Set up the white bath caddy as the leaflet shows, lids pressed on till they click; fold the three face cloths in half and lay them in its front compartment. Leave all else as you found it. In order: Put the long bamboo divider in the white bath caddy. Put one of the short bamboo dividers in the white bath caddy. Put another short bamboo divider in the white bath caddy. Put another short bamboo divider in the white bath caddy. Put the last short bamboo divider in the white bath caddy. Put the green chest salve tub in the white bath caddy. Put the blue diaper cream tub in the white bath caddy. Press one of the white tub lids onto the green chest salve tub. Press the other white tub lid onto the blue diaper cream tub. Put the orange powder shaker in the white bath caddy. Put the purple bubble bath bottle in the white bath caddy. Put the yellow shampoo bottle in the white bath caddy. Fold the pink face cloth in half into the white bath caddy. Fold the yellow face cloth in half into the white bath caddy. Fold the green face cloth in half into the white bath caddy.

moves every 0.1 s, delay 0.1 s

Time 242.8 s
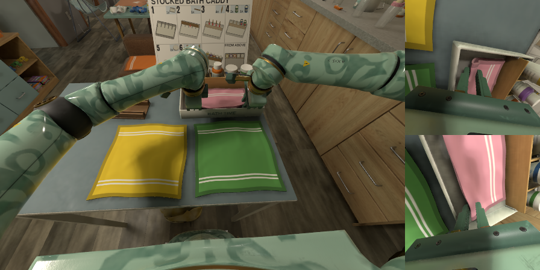C555 R541597353498591541496459591016e604536296 L492597351498591541496459591016e427557297 E496555

hold
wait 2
R500496498 L500496497
R501492496 L501492495
R501488495 L501488494
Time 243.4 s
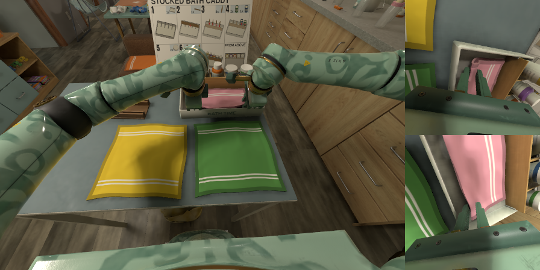C555 R541596352498591541496459591016e604535296 L492596350498591541496459591016e427556298 E496555

R501485494500499500500 L500485493499500501500
R500483493498499500500 L499483493498500501500
R499484492497500500503 L500484493498500500503
R498484492497500499500 L499484492497500500500
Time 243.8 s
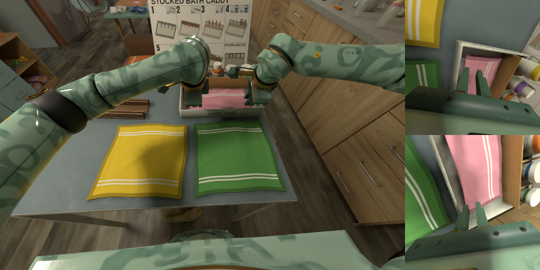C555 R541589350498592539495461592016e605532295 L492590347498592539496460592016e427552299 E496555

R497485492497500499500 L497485491496500500500
R497488492497500500500 L497488492497500500500
R498492494 L497491494498500500500
R499495497499500500500
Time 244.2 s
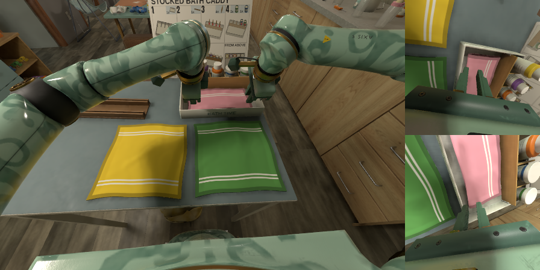C555 R540584347498593536495464593019e605529295 L491584344498593536496464593019e426548299 E496555

hold
hold
hold
R494499495499500500503 L495498495499500500503
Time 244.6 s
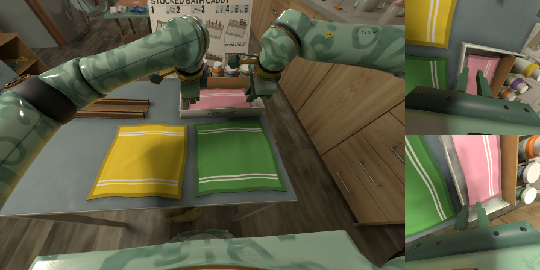C555 R540583346498594535495465594019e605528295 L490583344498594535496465594019e425547299 E496555

R488498489498500500508 L488498490498500500508
R481497484497501500500 L480498485497500500500
R475497480496501499505 L475497480496500500505e475499494
R473497479496500499500 L474497479495500500500
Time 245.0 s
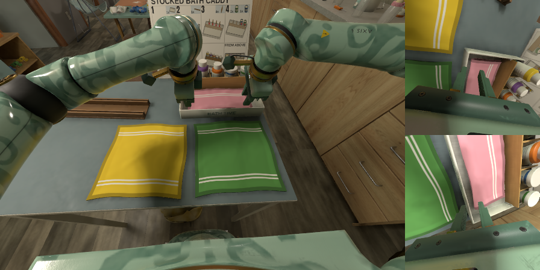C555 R533582341499595531496469595032e599527298 L484583339498595532496468595032e417546297 E496555

R473498478496500500505 L473498479495500500505
R474499478495501500500 L473499479495500500500
R474499478495501500505 L473499479495500500505
R474499479495500500500 L473499480495500500500
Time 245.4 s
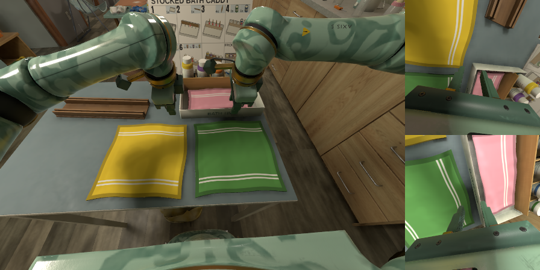C555 R522581332500597525497475597042e590526303 L473582330499597525496475597042e404544293 E496555

R474499479495500500504 L474500480495500500504
R474500479496500500500 L474500479495501500500
R473500479496500500500 L473500479495501500500
R472500478495501500500 L472500479495500500500
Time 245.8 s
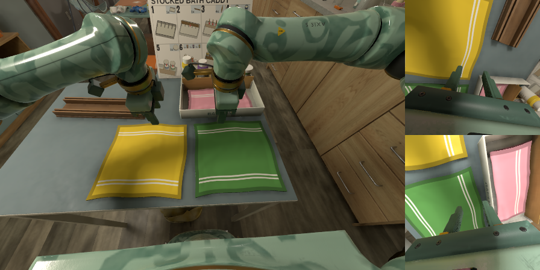C555 R512581324500598519497481598046e583525306 L462582322499598520496480598046e396543288 E496555

R472501479495501500500 L472501480495500500500e476502480
R471503478496500500500 L471503479495500500500
R471504478496500500500 L470505479495500500500
R471505478496500501500 L470505480495501500500
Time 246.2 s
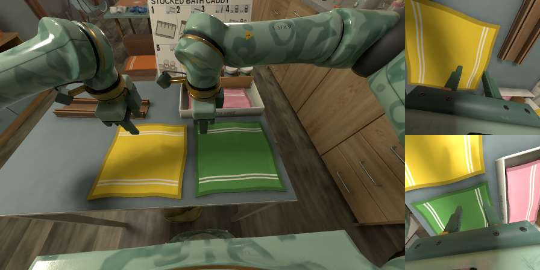C555 R497583313500599512498488599046e567527309 L448583312500599512497488599046e382544276 E496555

R471506479495501501500 L472506480495501500500
R474507480495501500500 L474507481495500501500
R477508482496500500500 L476509483495500501500
R480512485497500500500 L480512485496501500500
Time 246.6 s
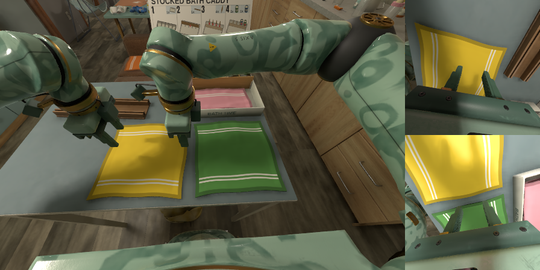C555 R486585305501600505499495600046e557529309 L437586305500600506497494600046e375544267 E496555

R483515487497500501500 L484515488496500500500
R488516491497500501500 L489516492497500500500
R494515495 L493515495
R497509497 L497509497
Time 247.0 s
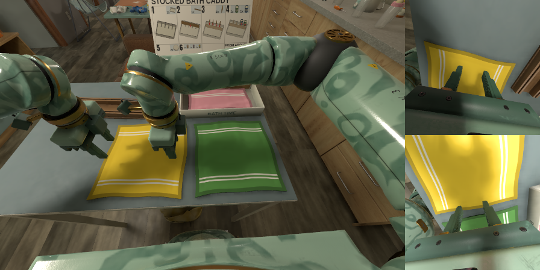C555 R479592300500600500499500600046e550534309 L430592299500600501498499600046e371547259 E496555

R499503498
hold
hold
hold
hold
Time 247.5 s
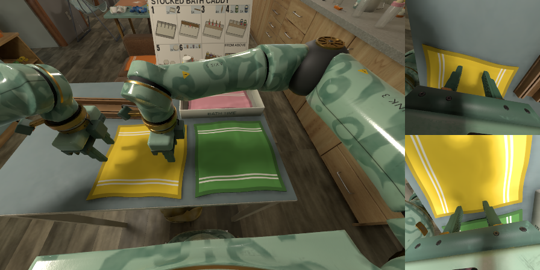C555 R478594299500600500499500600046e549536309 L429595299500600500498500600046e370548257 E496555

R501506501 L500507500
R501512502 L500513500
R501513502 L500513500
R501509501 L500509500
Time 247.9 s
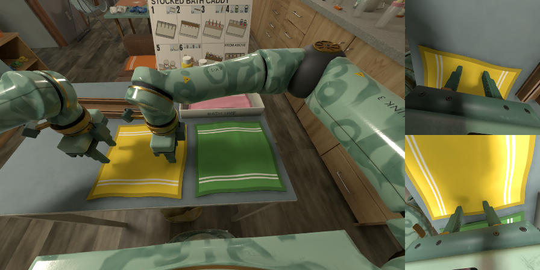C555 R478598300500600500499500600046e549538309 L429598299500600500498500600046e370549257 E496555

R501506501 L500507499
R501504500e500507500 L500504499
R500502500 L500502499
hold
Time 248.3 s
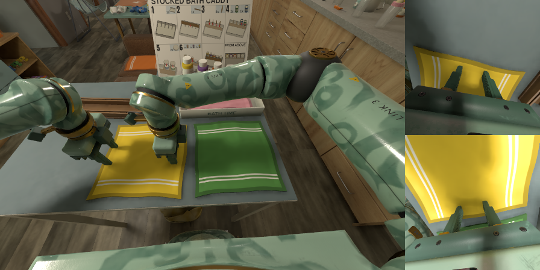C555 R479600301500600500499500600046e549541309 L429601299500600500498500600046e370551256 E496555

hold
hold
R500500499 L500500500
R500501499 L500501500
R500502499 L501502500
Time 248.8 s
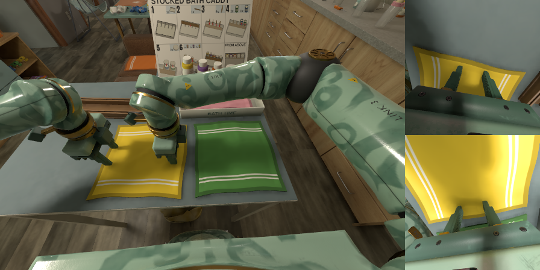C555 R478601300500600500499500600046e549541309 L429601299500600500498500600046e370551256 E496555

R501503500 L501502499
R501503500 L500502499
R500502500 L500502500
R500502499 L500502500
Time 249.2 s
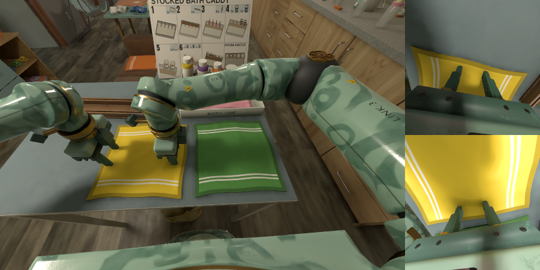C555 R479602301500600500499500600046e549542309 L429603299500600500498500600046e370552256 E496555

R500502499 L500502500
R500502500 L500502500
R500502500
R500502499 L500502500
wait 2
R500502500499500500494 L500502500500500500494
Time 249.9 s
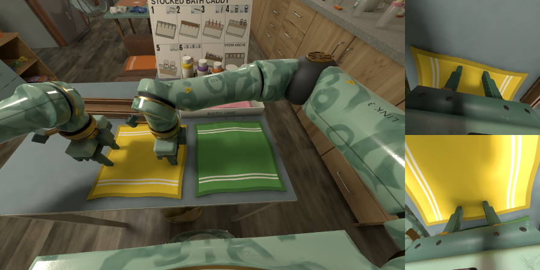C555 R479602301500600500499500600046e549542309 L429603299500600500498500600046e370552256 E496555

hold
hold
R500502499
R500502499500500500495 L500502500500500500495
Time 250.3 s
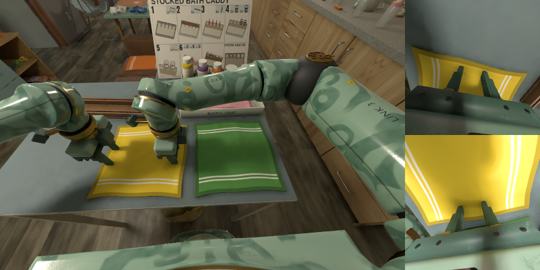C555 R478602301500600500499500600041e549542309 L429603299500600500498500600041e370552257 E496555

hold
hold
hold
R500503499500500500495 L500501500500500500494
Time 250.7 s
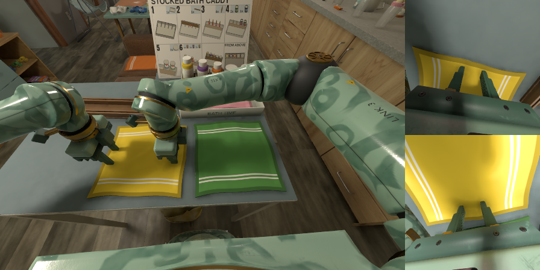C555 R478602301500600500499500600037e549542309 L429603299500600500498500600037e370552257 E496555

L500502500
R500502499
hold
R500502499499500500494 L500502500500500500495
hold
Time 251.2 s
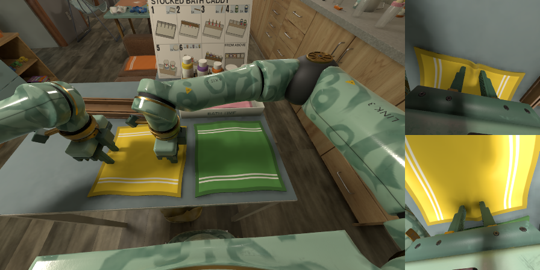C555 R478602301500600500499500600027e549542309 L429603299500600500498500600028e370552257 E496555

hold
hold
R500503500500500500495 L500502500500500500495
hold
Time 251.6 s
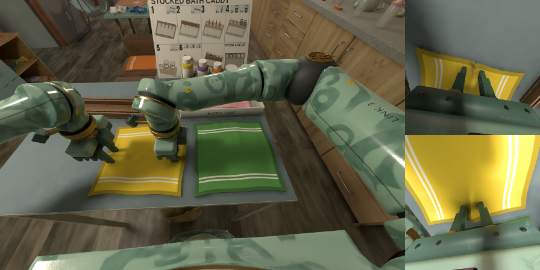C555 R478602301500600500499500600023e549542309 L429603299500600500498500600024e370552257 E496555

R500502500
hold
R500502500500500499495 L500502500500500500494
hold
hold
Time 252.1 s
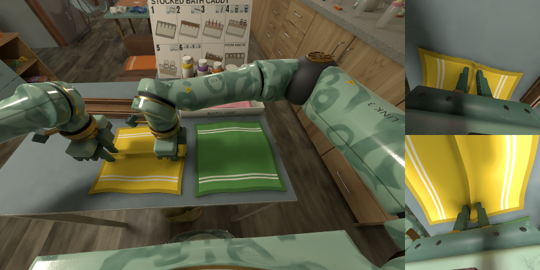C555 R478602301500600500498500600019e549542309 L429603299500600500498500600019e370552257 E496555

hold
R500503499499500500494 L500503499500500500495
hold
R501502500 L500502500
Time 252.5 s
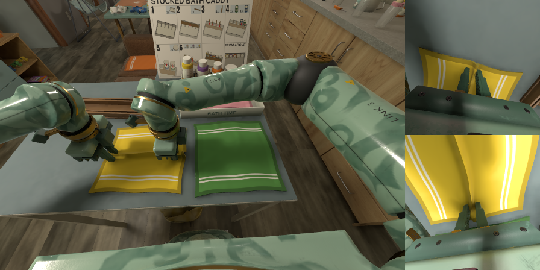C555 R478602301500600500498500600014e549542309 L429603299500600501498499600015e370552257 E496555

hold
R500502500500500500494 L500502500499500500493
hold
L500502499500500500500
hold
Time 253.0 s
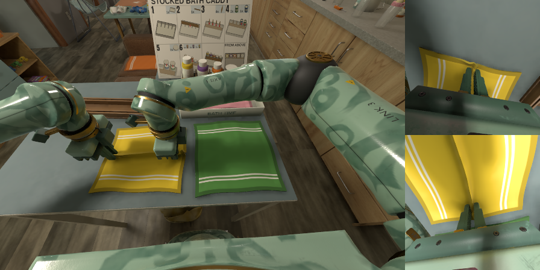C555 R478602301500600500498500600009e549542309 L429603299500600500498500600007e370552257 E496555

L500503499
hold
L500502499
hold
hold
hold
hold
hold
hold
hold
hold
L500503499
hold
L500502499
hold
hold
hold
hold
hold
hold
L500503499
hold
L500502499
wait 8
L500503499
hold
L500502499
hold
hold
hold
hold
hold
hold
L500503499
hold
L500502499
hold
hold
hold
hold
hold
hold
hold
L500503499
hold
L500502499
hold
hold
hold
R501501499 L500501499
R501500499 L500499499
R500498500 L500497499
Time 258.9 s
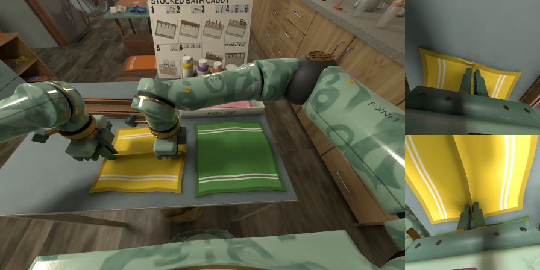C555 R479602301500600500498500600008e549542309 L429603299500600500498500600007e370552257 E496555

R500495499 L500495499
R500493499 L500493499500500500495
R501491500500500500495 L500491499
R501489500 L500489499
